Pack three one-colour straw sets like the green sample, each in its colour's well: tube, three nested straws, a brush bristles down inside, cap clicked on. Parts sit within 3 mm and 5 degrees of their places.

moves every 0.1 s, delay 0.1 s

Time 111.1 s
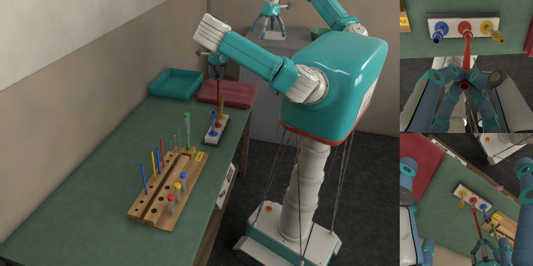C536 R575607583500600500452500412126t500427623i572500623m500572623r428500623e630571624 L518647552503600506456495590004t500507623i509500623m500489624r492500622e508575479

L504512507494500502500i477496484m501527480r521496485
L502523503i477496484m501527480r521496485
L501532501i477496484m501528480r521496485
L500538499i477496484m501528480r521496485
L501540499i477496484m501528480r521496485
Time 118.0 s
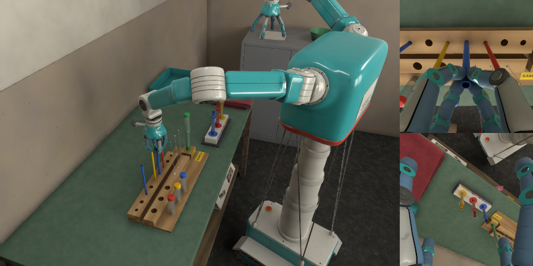C536 R575607582500600500452500412126t500427623i572500623m500572623r428500623e630571624 L455685469500600500456500590006t500509623i510500623m500490624r490500624e504596428

L501487500i476500484r523500484
L500475500
L500467499
L501462500
L501455500e508484493
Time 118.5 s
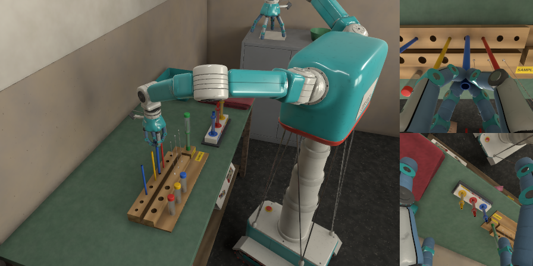C536 R575607582500600500452500412126t500427623i572500623m500572623r428500623e630571624 L455674469500600500456500590004t500508623i509500623m500490624r491500623e505593426

L501449501e509482494
L502446501
L503445501
L503445501
L504446502
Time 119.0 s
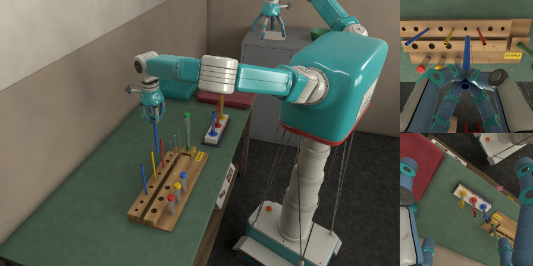C536 R575607582500600500452500412126t500427623i572500623m500572623r428500623e630572624 L456647469500600500456500590004t500508623i509500623m500490624r491500623e510585422

L506446502
L508446502502500500500
L514449504503500499500e507486499
L521456507503500498500
L530476515502500499500
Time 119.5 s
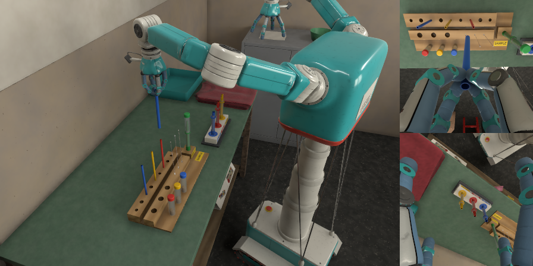C536 R575607582500600500452500412126t500427623i572500623m500572623r428500623e630571624 L461620471501600503456497590004t500508623i509500623m500490624r491500623e513578421

L537497522502500499500
L538508529503500499500
L535510533504500498500
L531510537503500498500
L528511539503500499500t500485490i478499485m501526481r522499484e495494515
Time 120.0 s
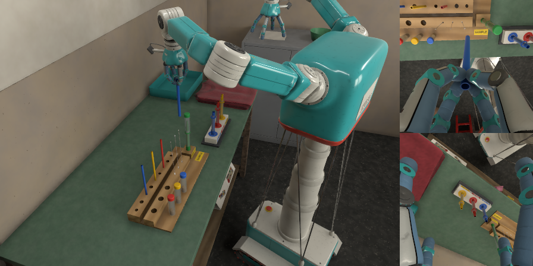C536 R575607582500600500452500412126t500427623i572500623m500572623r428500623e630571624 L479620486503600508456494590004t500508623i509500623m500490624r491500623e515577420

L527510540503500499500e495492519
L526510540503500499500e494492522
L526511540503500499500
L527513539504500499500
L527515538504500499500
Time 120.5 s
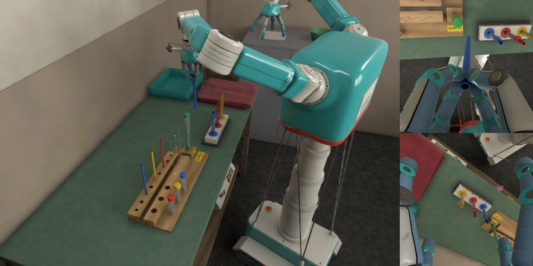C536 R575607582500600500452500412126t500427623i572500623m500572623r428500623e630571624 L493626508504599513456490589004t500508623i509500623m500490624r491500622e511573430

L528517535503500498500
L529520533503500498500e495498526
L528524530503500499500i478499485m501526481r522499485e495499526
L522524523503500500500i478499485m501526481r522499485e495502522
L515522514i478499485m501526481r522499485e495505516
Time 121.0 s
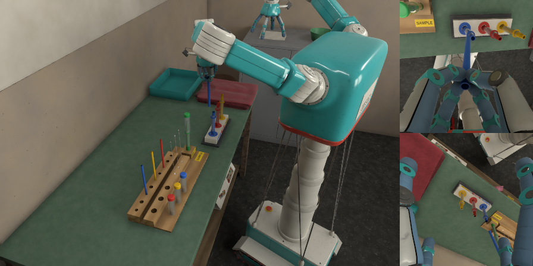C536 R575607582500600500452500412126t500427623i572500623m500572623r428500623e630572624 L507638527507598518456487589004t500508623i509500623m500490624r491500622e508572444

L508513506t500485491i478499485m501526481r522499485e498503508
L503504501i478499485m501526481r522499485
Li478499485m501526481r522499485
Li478499485m501526481r522499485
Li478498485m501526481r522498485
L502503499i478498485m501526481r522498485
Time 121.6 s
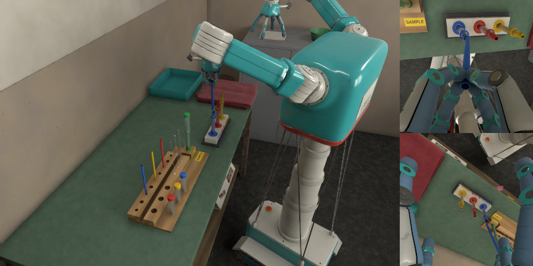C536 R575607582500600500452500412126t500427623i572500623m500572623r428500623e630572624 L510643529507598520456485589004t500508623i509500623m500490623r491500622e507573449

L504507498i478498485m501526481r522498485
L504507498i478498485m501526481r522498485
L502505498i478498485m501526481r522498485
L501505499i478498485m501526481r522498485
L501505499i478498485m501526480r522498485
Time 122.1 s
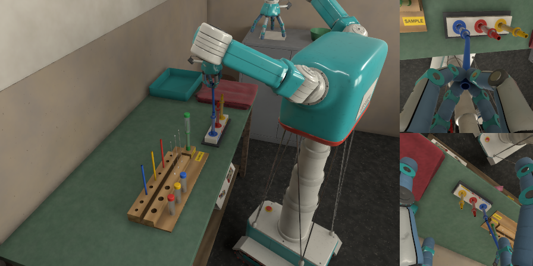C536 R575607582500600500452500412126t500427623i572500623m500572623r428500623e630572624 L511646529507598520456485588004t500508623i509500623m500490623r491500622e506574449

L501503500i478498485m501526480r522498485
Li478498485m501526481r522498485
Li478498485m501526481r522498485
Li478498485m501526481r522498485
L501498500499500500500i478498485m501526481r522498485
L503498507495500502500i478498485m501526481r522498485
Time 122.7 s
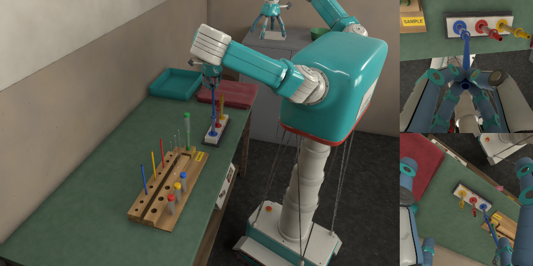C536 R575607582500600500452500412126t500427623i572500623m500572623r428500623e630572624 L511648529507598519456485589004t500508623i509500623m500490623r491500622e506575449

L505498515490500503500i478498485m501526481r522498485
L506499519488500504500i478498485m502526481r522498485
L505501518489500504500i478498485m502526481r522498485
L504506512492500503500i478498485m502526481r522498485
L503513506495500502500i478498485m502526481r522498485
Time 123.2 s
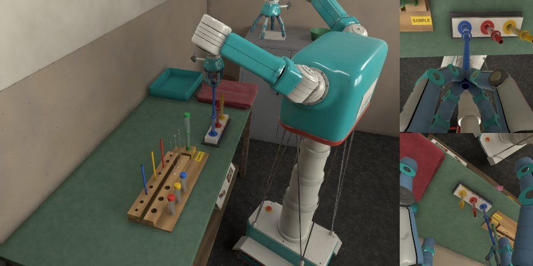C536 R575608583500600500452500412126t500427623i572500623m500572623r428500623e630572624 L513648536502600503456498590004t500508623i509500623m500490623r491500622e507573465

L502523502i478498485m502526481r522498485
L501531500i478498485m502526481r522498485
L501538499500500500500i478498485m502526481r522498485e495515512
L501540499i478498485m502526481r522498485e496516513
L501540499i478498485m502526481r522498485
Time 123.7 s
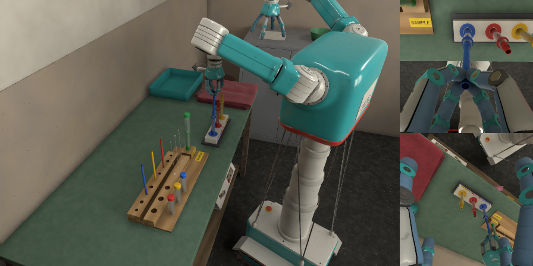C536 R574607582500600500452500412126t500427623i572500623m500572623r428500623e630571624 L513662538501600498456502590004t500508623i509500623m500490623r491500622e506578473

L501540499i478498485m502526481r522498485
L501533499t501485490i478498485m502526481r522498485
L501524499t501485490i478498485m502526481r522498485
L501512500t501485490i478498485m502526481r522498485
L501503500t501485490i478498485m502526481r522498485
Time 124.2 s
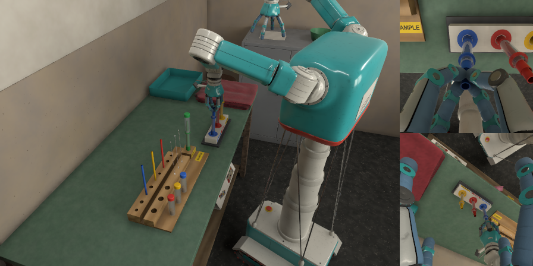C536 R574607582500600500452500412126t500427623i572500623m500572623r428500623e630572624 L513682538501600498456502590004t500508623i509500623m500490623r491500622e503588479

Lt501485490i478498485m502526481r522498485
Lt501485490i478498485m502526481r522498485
Lt501488494i483498490m502521487r517498490
Lt500496498i494499497m501508496r506499497
Lt500501500i501500500m500499500r499500500
Lt500502500i502500500m500498500r498500500
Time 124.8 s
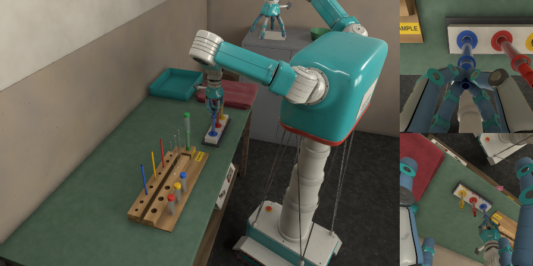C536 R575607582500600500452500412126t500427623i572500623m500572623r428500623e630572624 L513683538500600499456501590005t500509623i510500623m500490623r491500623e503589480

L500499499t500503499i503500499m500497499r497500499
Lt500504499i504500499m500496499r496500499
Lt500505500i504500500r496500500
hold
L501496500
L501487500
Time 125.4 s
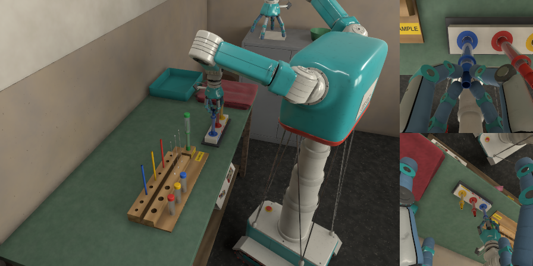C536 R575607582500600500452500412126t500427623i572500623m500572623r428500623e630572624 L513683538500600499456501590017t500515623i515500623m500485623r485500623e503589479

L499476498
L493469489
L485468479
L477472470
L472477464e498490459
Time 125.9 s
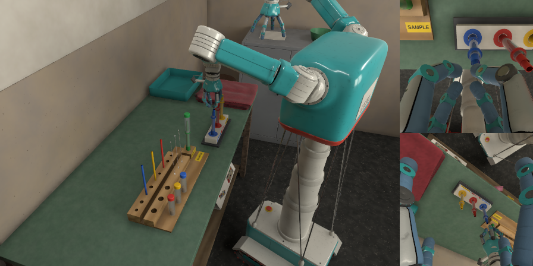C536 R575607583500600500452500412126t500427623i572500623m500572623r428500623e630572624 L510671534500600499456501590018t500516623i516500623m500484623r485500623e503583471

L470482461e500492458
L469487459
L468491459
L468493458
L468495458
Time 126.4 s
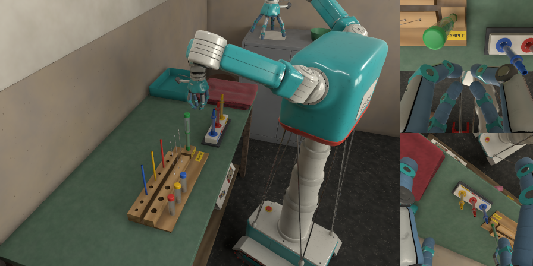C536 R575607582500600500452500412126t500427623i572500623m500572623r428500623e630572624 L494663513500600499456501590018t500516623i516500623m500484623r485500623e504580448

L468497458
L468498458e506505471
L468499459e507504474
L467500459e506506477
L467501459e506507479
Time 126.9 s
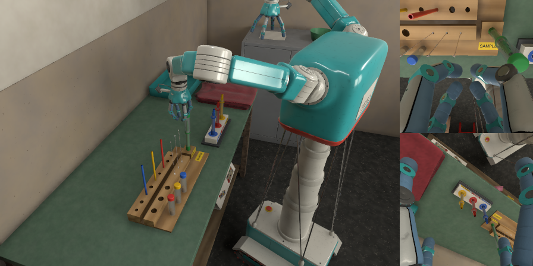C536 R575607582500600500452500412126t500427623i572500623m500572623r428500623e630572624 L477662490500600499456501590018t500516623i516500623m500484623r485500623e507583430

L468503459501500500500e505507483
L468505459
L468508460
L470512462
L478517471
